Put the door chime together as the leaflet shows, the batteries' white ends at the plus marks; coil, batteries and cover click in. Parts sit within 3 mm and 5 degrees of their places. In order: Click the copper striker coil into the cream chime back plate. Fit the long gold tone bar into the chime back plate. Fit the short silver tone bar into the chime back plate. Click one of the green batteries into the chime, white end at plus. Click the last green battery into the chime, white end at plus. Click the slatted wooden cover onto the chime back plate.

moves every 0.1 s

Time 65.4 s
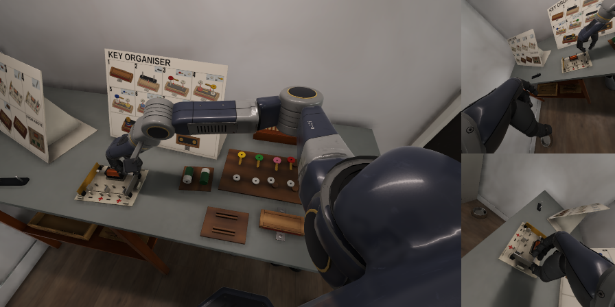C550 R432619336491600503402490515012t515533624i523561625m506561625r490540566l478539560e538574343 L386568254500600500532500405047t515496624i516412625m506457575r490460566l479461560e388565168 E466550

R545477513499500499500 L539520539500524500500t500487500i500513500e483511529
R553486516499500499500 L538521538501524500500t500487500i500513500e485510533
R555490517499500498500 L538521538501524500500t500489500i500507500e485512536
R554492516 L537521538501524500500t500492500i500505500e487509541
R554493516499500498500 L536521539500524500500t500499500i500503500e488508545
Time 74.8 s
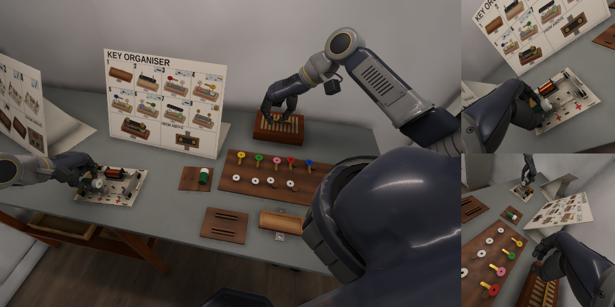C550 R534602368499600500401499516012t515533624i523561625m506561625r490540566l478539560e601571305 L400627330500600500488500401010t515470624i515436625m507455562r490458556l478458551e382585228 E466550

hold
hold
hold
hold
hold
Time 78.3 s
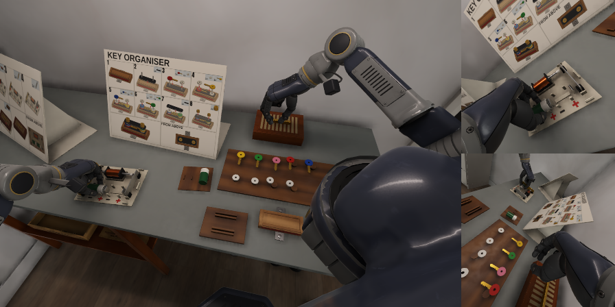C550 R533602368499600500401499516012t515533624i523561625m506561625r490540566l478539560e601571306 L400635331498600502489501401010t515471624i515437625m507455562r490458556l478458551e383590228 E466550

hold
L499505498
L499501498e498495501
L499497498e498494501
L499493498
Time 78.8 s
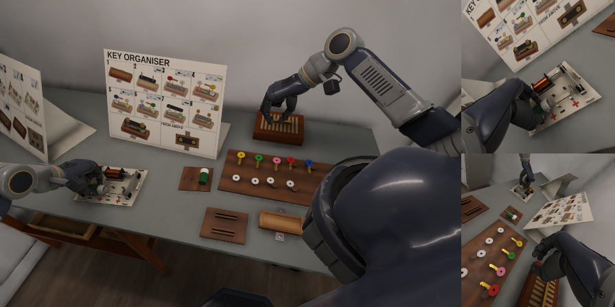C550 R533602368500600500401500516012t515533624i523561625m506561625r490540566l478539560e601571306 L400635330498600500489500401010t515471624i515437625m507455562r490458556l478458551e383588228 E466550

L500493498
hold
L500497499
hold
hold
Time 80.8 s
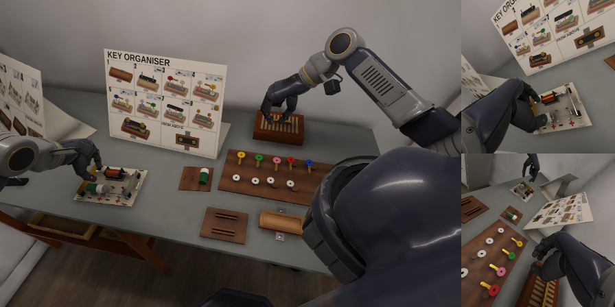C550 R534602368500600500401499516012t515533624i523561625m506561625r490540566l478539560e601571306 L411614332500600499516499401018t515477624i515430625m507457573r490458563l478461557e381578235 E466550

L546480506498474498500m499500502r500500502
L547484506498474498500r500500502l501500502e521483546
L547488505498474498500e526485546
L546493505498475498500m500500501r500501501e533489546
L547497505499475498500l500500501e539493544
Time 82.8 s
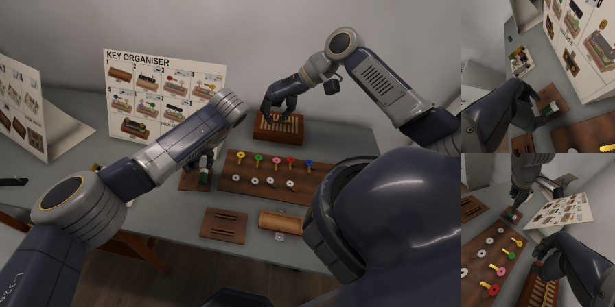C550 R533602368499600500401499516012t515533624i523561625m506561625r490540566l478539560e601571305 L478623341514599499599486493018t515476624i515430625m506457574r490460566l478461560e444575283 E466550

hold
hold
hold
hold
hold
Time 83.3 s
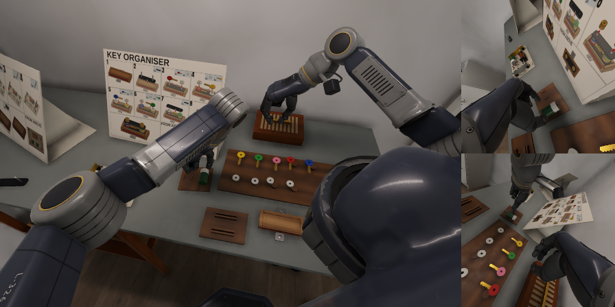C550 R533602368499600500401499516012t515533624i523561625m506561625r490540566l478539560e601571305 L478623341514599499599486493018t515476624i515430625m506457574r490460566l478461560e444575283 E466550

hold
hold
hold
hold
hold
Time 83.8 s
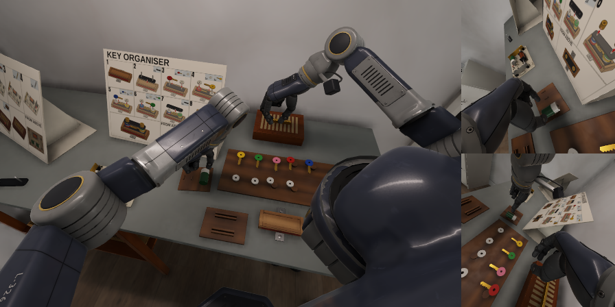C550 R533602368499600500401499516012t515533624i523561625m506561625r490540566l478539560e601571305 L478623341514599499599486493018t515476624i515430625m506457574r490460566l478461560e444575283 E466550

L500501499t500502500i500499500
L501508500500499500500
L501517500
L501521500500499500500
L500521500e505506499
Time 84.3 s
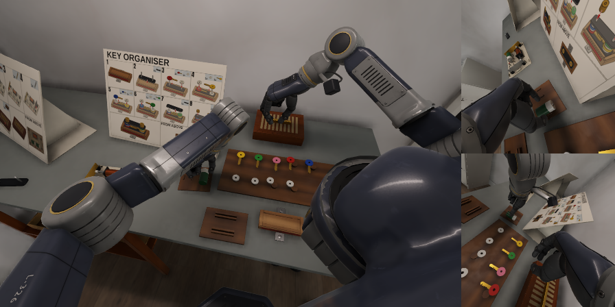C550 R533602368499600500401499516012t515533624i523561625m506561625r490540566l478539560e601571305 L478631342514599499599486494020t515478624i515429625m506457574r490460566l478461560e446577282 E466550

L500518498
L500512498
L500506499
hold
hold
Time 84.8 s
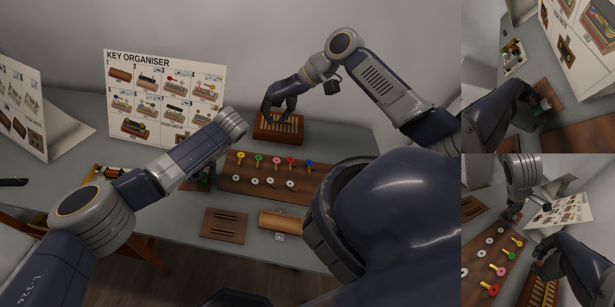C550 R533602368499600500401499516012t515533624i523561625m506561625r490540566l478539560e601571305 L479636342514599499599486494020t515478624i515429625m506457574r490460566l478461560e447580282 E466550

L499499498
hold
hold
hold
Lt501498500i500501500
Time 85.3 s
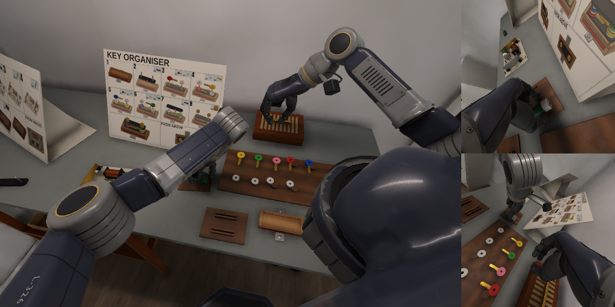C550 R533602368499600500401499516012t515533624i523561625m506561625r490540566l478539560e601571305 L478636341514599499599486494020t515478624i515429625m506457574r490460566l478461560e447580282 E466550

Lt501496500i500504500
Lt500496500
Lt500496500
Lt500497500i500504500
Lt500497500
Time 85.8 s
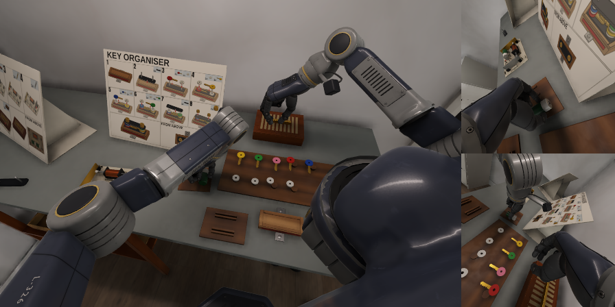C550 R533602368499600500401499516012t515533624i523561625m506561625r490540566l478539560e601571305 L478636341514599499599486494013t515473624i516433625m506457574r490460566l478461560e447580282 E466550

Lt500497500i500504500
Lt500498500i500502500
Lt501485496i502515496m500500498r500500498l501500498
Lt503473490i504527489m500500497r500500497
Lt503467486i505532485m500500497l501500497
Lm500500497r500500497
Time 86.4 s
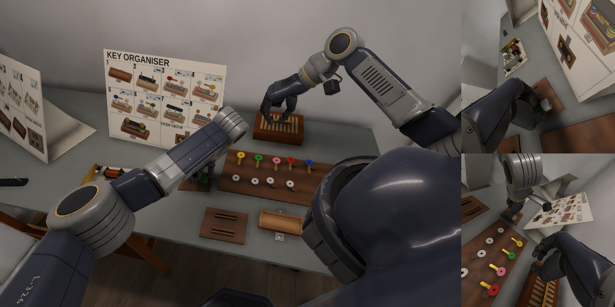C550 R533602368499600500401499516012t515533624i523561625m506561625r490540566l478539560e601571305 L478636341514599499599486494009t515470624i515436625m506457572r490460564l479461558e447580282 E466550

Lt503467486i506532485m500500497r500500497l501500498
Lt504467486m500500497l501500498
Lm500500497r500500497l500500498
hold
Lm500500497r500499497l500500498
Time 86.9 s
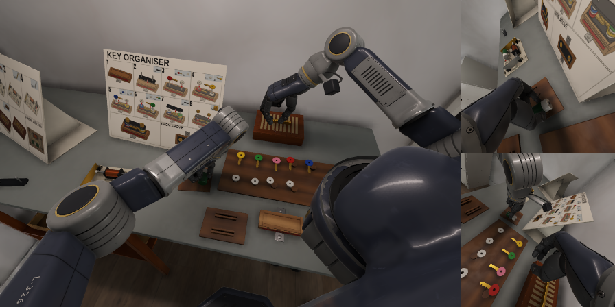C550 R533602368499600500401499516012t515533624i523561625m506561625r490540566l478539560e601571305 L478635341514599499599486494009t515470624i516436625m506456567r490460560l479461554e447580282 E466550

hold
L500499499m500500497r500499498l500499498
L500490499501501500500
L499478498501503500500
L492466497500509500500m500499499r500499499l500499499
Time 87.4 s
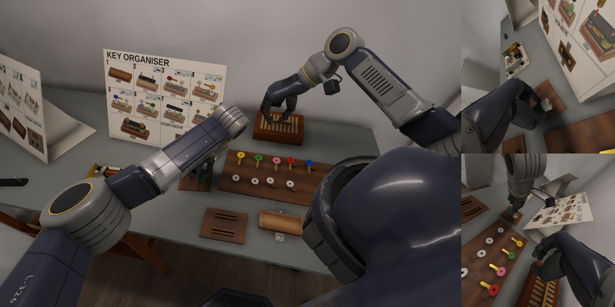C550 R533602368499600500401499516012t515533624i523561625m506561625r490540566l478539560e601571305 L478629341514599499599486490009t515470624i516436625m506456564r490459557l478460552e445578282 E466550

L484458496500516500500e471482501
L474465494500521500500
L466479492500524500500m500499499r500499499l500499499
L462490492500525500500
L461496491499526500500
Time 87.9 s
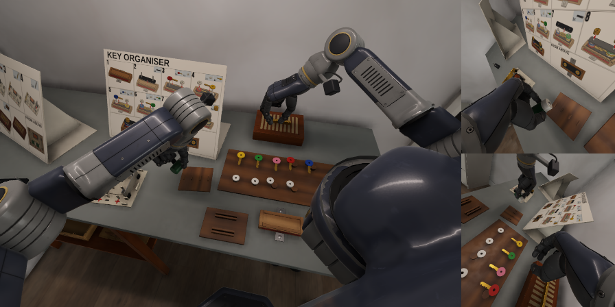C550 R533602368499600500401499516012t515533624i523561625m506561625r490540566l478539560e601571305 L461616338512599493585486449010t515470624i516436625m506455563r490457556l478458551e422574278 E466550

L460499491499526500500e452500476
L460499490500525500500e454499472
L460499490500525500500e457501468
L461499491500526500500e462503466
L460500491500526500500e466504464
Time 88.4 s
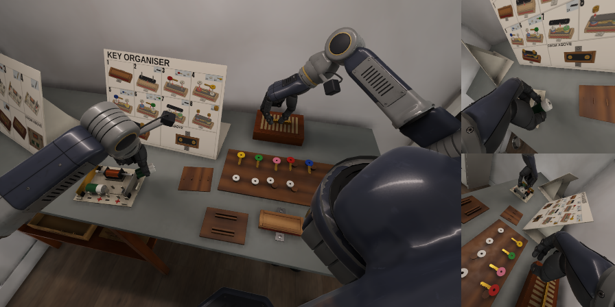C550 R533602368499600500401499516012t515533624i523561625m506561625r490540566l478539560e601571305 L439616333507599488550486415010t515470624i516436625m506455562r490457556l478458551e397574262 E466550

L460500491500525500500e470505463
L460500491500525500500e474505463
L461499491500526500500e479505465
L465507492500526500500e485509469
L470517493501524500500e491513475
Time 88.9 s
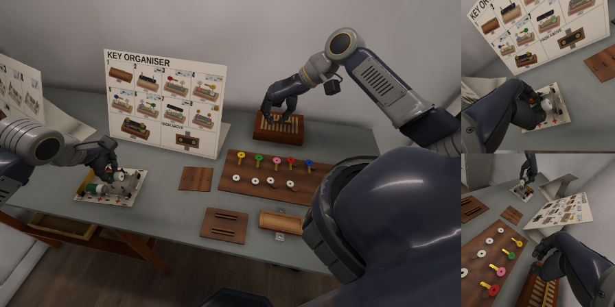C550 R534602368499600500401499516012t515533624i523561625m506561625r490540566l478539560e601571305 L418619329501599486504486401010t515470624i516436625m506455562r490457556l478458551e384577242 E466550

L481523495500518500500t505467485e496513483
L492522497500511500500
L498514498500505500500
L500505498
hold
hold
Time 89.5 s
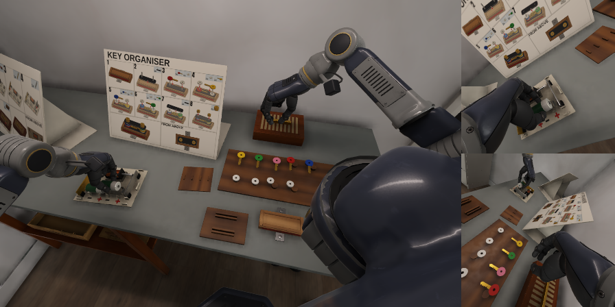C550 R534602368499600500401499516012t515533624i523561625m506561625r490540566l478539560e601571305 L414627328499599486490486401010t515470624i516436625m506455562r490457556l478458551e384583237 E466550

L499505500501500503500
L498511501501499504500
L499513500
L500513499500500501500
L499512499
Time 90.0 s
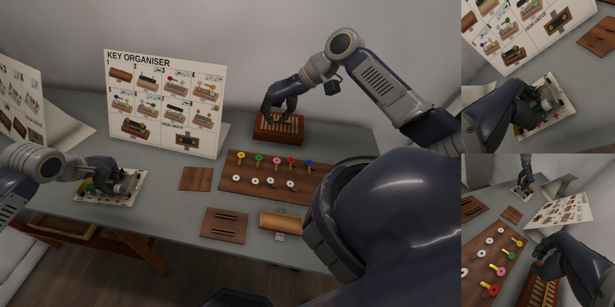C550 R534602368499600500401499516012t515533624i523561625m506561625r490540566l478539560e601571305 L414632329495599487491486401010t516470624i516436625m506455562r490457556l478458551e385585237 E466550

L499511499
L499510499
hold
hold
L500507499
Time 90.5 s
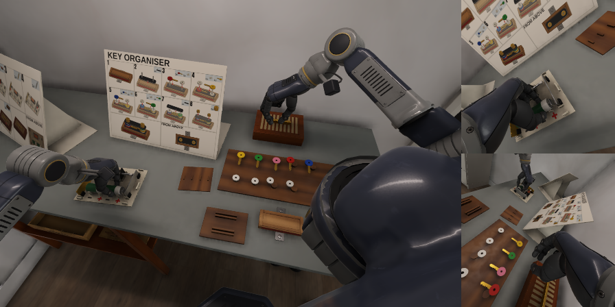C550 R533602368499600500401499516012t515533624i523561625m506561625r490540566l478539560e601571306 L413634329495599487491487401010t516471624i516437625m506455562r490457556l478458551e385586238 E466550

L500509499
L500512499
L499514498
L499514498
L499513498
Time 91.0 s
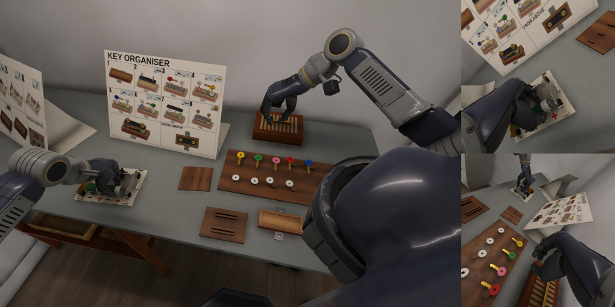C550 R533602369499600500401499516012t515533624i523561625m506561625r490540566l478539560e600571307 L413635330495599488491488401011t515472624i516438624m506455562r490457556l478458551e385587238 E466550

L499510498e499500499
L500506498
L500500498
L500496498
L500496498
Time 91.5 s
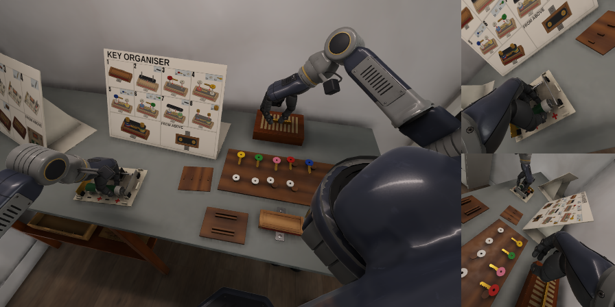C550 R533602368500600500401499516012t515533624i523561625m506561625r490540566l478539560e601571306 L414634329495599486491486401010t516471624i516438625m506455562r490457556l478458551e385585238 E466550

L500496498
Lt503466486
hold
hold
R502502504500508500500t500493500i500506500m500506500 L500502499t502476492i503523491
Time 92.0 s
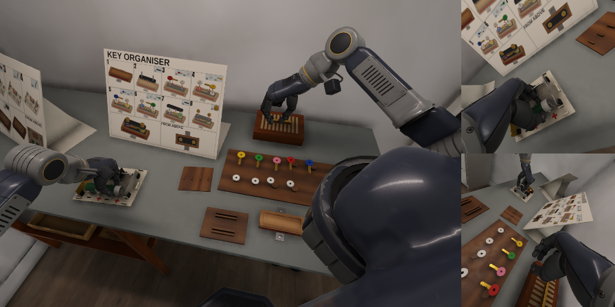C550 R534601368499600500401499516012t515533624i523561625m506561625r490540566l478539560e601571305 L414633329495599487491486401010t515471624i516437625m506455562r490457556l478458551e385585237 E466550

R504505509500517500500i500507500 L500505499t501493498i501507498
R506506511500521500500 Lt500501500i500499500
R506507513500523500500 Lt501502499i501497500
R505507515500524500500e504496494 Lt500502500i500497500
R506507515501525500500e504494494 L499501498t500503500i500496500
